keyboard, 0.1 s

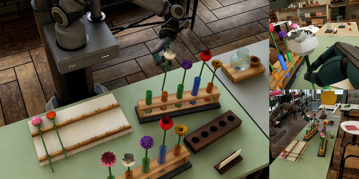R 113 847 839, 30 60 -74, -91 -6 -42, 0, tips 13 31 104, 14 44 105, 6 37 56. Base. Camera 1102, 0 75 66, 100 0 0

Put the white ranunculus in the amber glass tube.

> d1 f3 w1
